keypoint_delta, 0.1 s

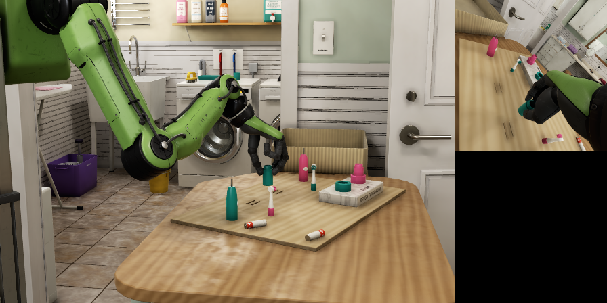R 95 341 1520, 5 100 -4, 98 -4 18, 16, tips 16 29 124, 24 61 125, 6 60 125, -10 42 57. Base. Camera 1292, 0 19 98, 100 1 0

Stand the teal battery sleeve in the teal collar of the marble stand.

R549491506517500503488501495t501527490i498487495m499487494r500500499 B500500500
